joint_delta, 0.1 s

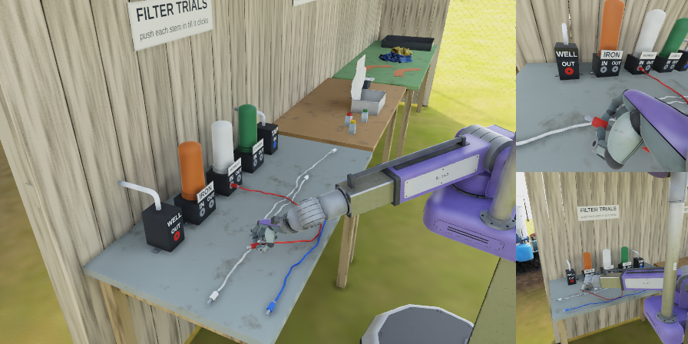R joints -58 81 120 -42 -55 111, 513 560 53, 22 46 -86, 90 -43 -1, 0, tips 18 36 104, 19 59 104, 7 32 69, -7 28 63, -17 31 55. Torso joints 674. Base. Camera -73 1285 837, 54 -69 -48, -79 -62 -1

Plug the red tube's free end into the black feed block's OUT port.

R499509515477417575500t504527480i506475476m500500500r500500499l500500500 B500500500
